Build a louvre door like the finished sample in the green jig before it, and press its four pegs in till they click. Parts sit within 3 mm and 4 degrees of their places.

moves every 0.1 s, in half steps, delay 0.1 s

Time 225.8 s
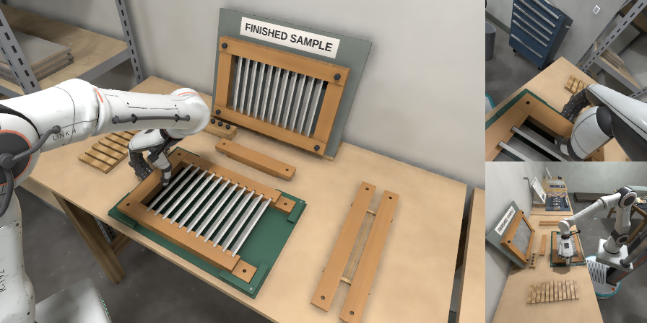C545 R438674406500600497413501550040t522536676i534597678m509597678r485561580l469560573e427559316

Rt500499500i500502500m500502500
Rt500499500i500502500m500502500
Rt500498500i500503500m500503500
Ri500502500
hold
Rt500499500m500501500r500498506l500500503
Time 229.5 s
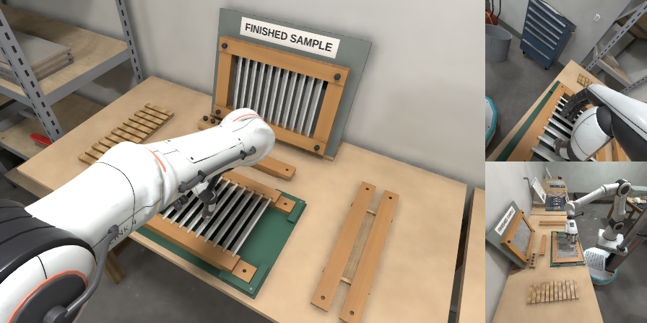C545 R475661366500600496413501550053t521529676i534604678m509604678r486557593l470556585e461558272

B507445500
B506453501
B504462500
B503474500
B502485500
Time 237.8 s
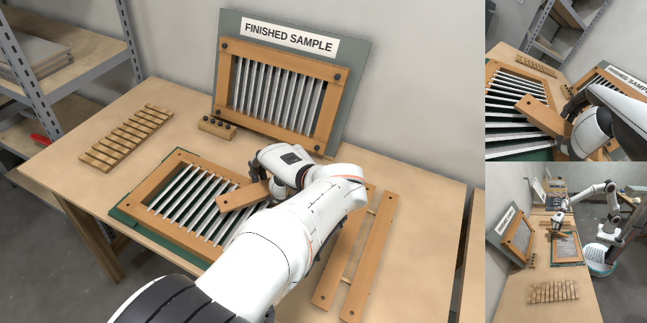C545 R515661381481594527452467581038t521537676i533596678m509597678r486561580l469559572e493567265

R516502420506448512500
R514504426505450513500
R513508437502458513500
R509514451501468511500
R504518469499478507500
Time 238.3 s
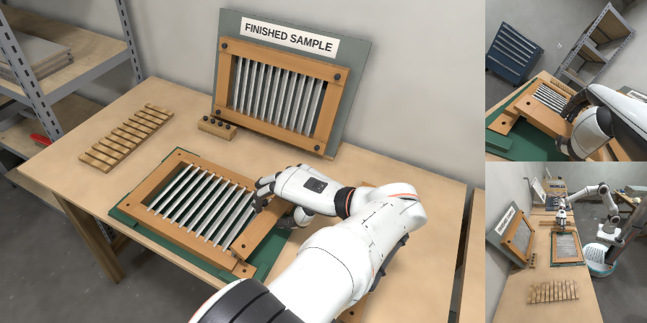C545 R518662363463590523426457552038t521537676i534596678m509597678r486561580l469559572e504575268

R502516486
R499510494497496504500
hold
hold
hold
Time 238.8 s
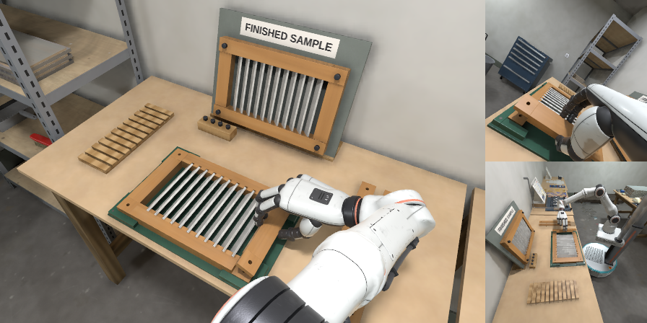C545 R518665360459589519424455547038t521537676i534596678m509597678r486561580l469559572e506578270

hold
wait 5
R501502497
R501506497
R500510496501502502500
R498510496
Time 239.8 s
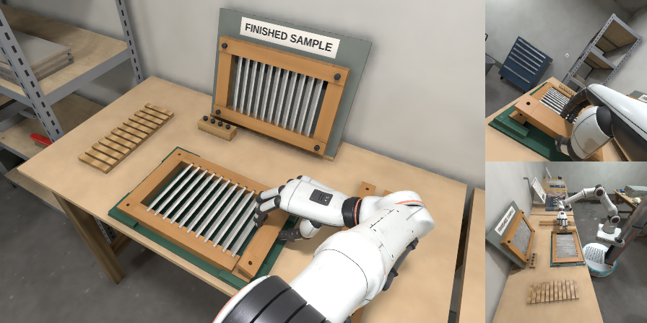C545 R518667360458589519425454547038t521537676i534596678m509597678r486561580l469559572e507579270

R501508497501502502500
R502504499
R502502499501500497500
R497502499502500495500
R495502498502500490500
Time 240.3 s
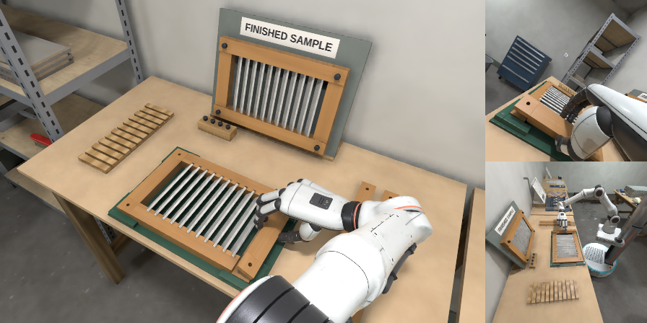C545 R518669360459589520424455547038t521537676i534596678m509597678r486561580l469559572e507579270

R495502498500500487500
R493500499495500482500
R492500502492500479500
R490500503489500479500t503528492
R490500503489500479500
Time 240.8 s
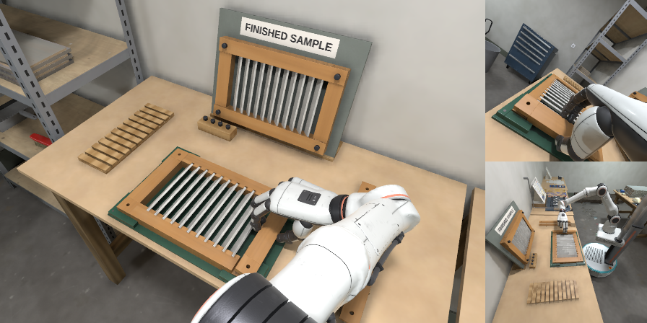C545 R517671360474596515418470549038t521537676i534596678m509597678r486561580l469559572e501574269

R494502501494500488500
R496504497497500495500
R499506498
R499504498
hold
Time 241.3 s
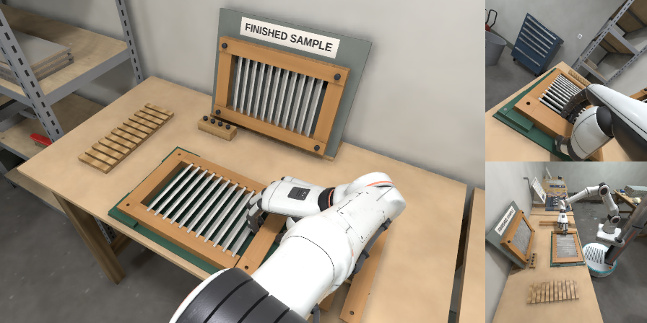C545 R516673361480597511417477550038t521537676i534596678m509597678r486561580l469559572e499573269

hold
R498500496t502521495i499489497m499489496
Rt501507499i500496499m500496499
Rt500499500i500501500m500501500
Rt500499500
Rt500499500i500502500m500502500
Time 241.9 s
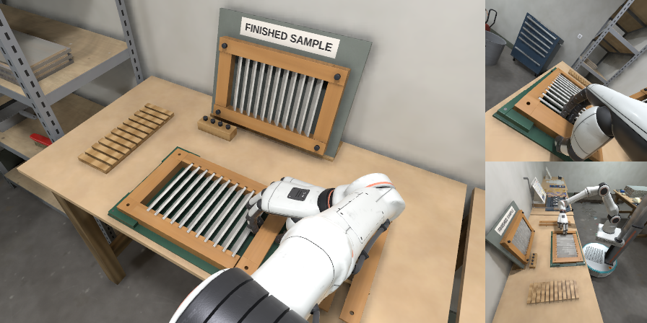C545 R516673361480597511417477550042t521535676i534598678m509599678r486561580l469559572e499573269

R501498497t500498500i500502500m500502500
Rt500496500i500504500m500504500
Rt500497500
Rr500499501l500499501
Rr500497504l501498505
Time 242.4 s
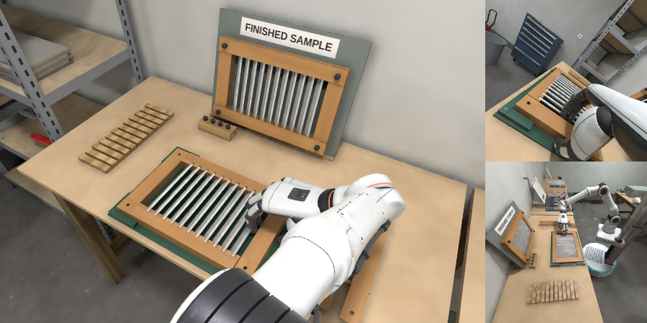C545 R516673361480597511417477550050t521532676i534602678m509603678r486561580l469559573e499573269

Rm500499500r500496506l500498504
Rr500498508l501498508
hold
Rr500499504l500500504
Rr500500503l501500503
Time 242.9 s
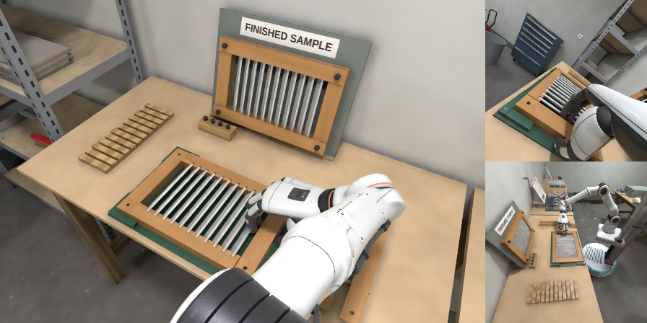C545 R516673361480597511417477550049t521531676i534603678m509602678r486557590l469556582e499573269

Rr500500503l501500502
R498492496
R498484496
R499472498r500500501l500500501
R499462498
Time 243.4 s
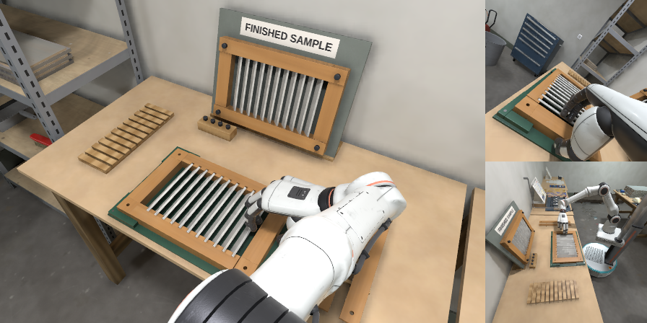C545 R516670361480597512417477550049t521531676i534603678m509602678r486557593l470556584e498572268

R499462498
R498468496
R499482498
hold
hold
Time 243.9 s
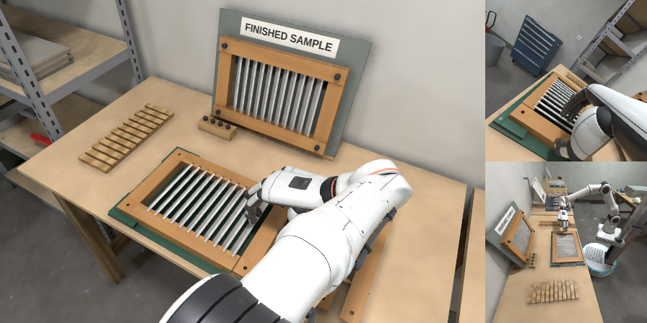C545 R516664361481597512417477550049t521531676i534603678m509602678r486557593l470556585e497570267

hold
R504496495500506500500t501502501i500496500m500496500
R509494495500514500500t501502500i500498500m500498499
R517490494497526499500t501510498i499494499m500494498r500501498l501500498
R524488494497536499500t500502500i500498500m500499500r500500501l501500500
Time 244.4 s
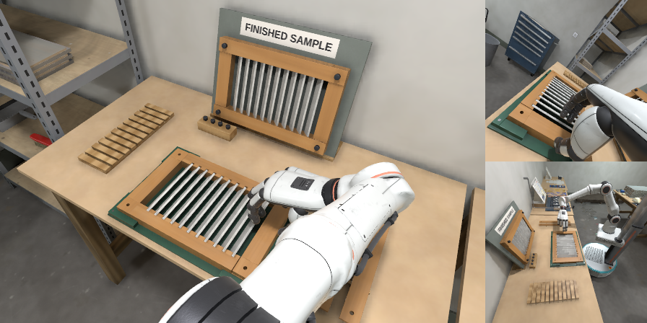C545 R518663360482598512423478559042t522535676i534599678m509598677r486557593l470556584e496568264

R530484494499544498500t500506499i499496499m500496499r500500499l500500499
R532484493499548498500t500497501i500501500m500501501r500500501l500500501
R534484492496550497500i500501500
R534484492496550497500
R535482493498552496500
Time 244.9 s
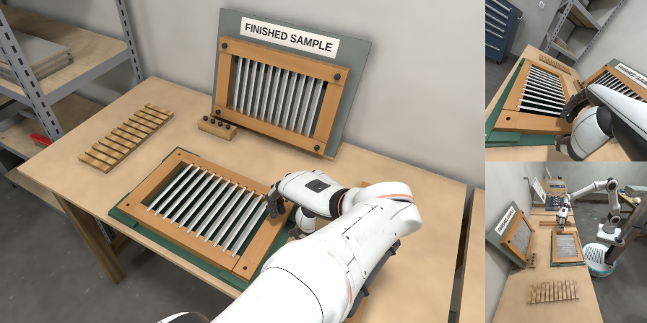C545 R527660360488598515456481588041t522536676i533598678m509598678r486557593l470556585e489561254

R535482493498552496500
R535484493498550496500
R535484493497552495500
R533482494495552496500
R531482495495550496500
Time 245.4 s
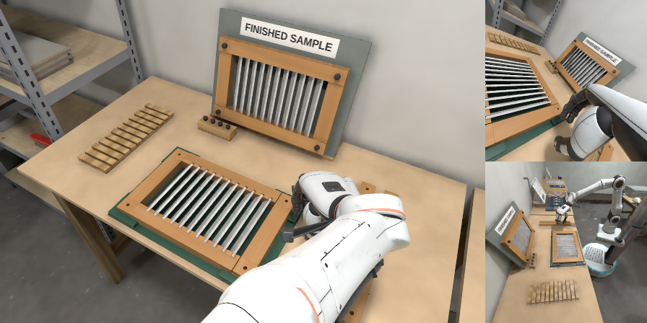C545 R537656358496599515501486599041t522535677i533598678m509598678r486557593l470556585e481556246

R531484495497548495500
R531484495497544495500
R527488495498540496500
R523490497498536496500
R521492498496532497500
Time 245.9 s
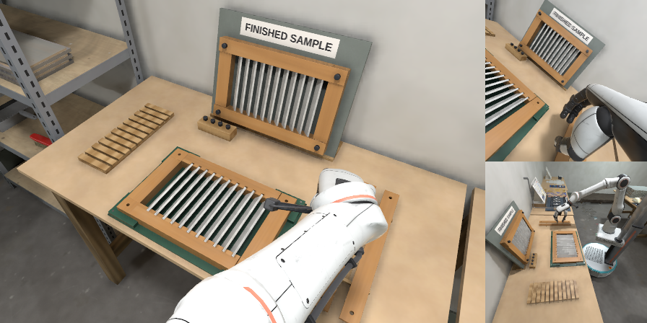C545 R546654357503599512540488591041t522535677i533598678m509598678r486557593l470556585e476554242

R521494498496532497500
R523498497497532499500
R521500498499532498500
R523504497497534499500
R526506498498536501500
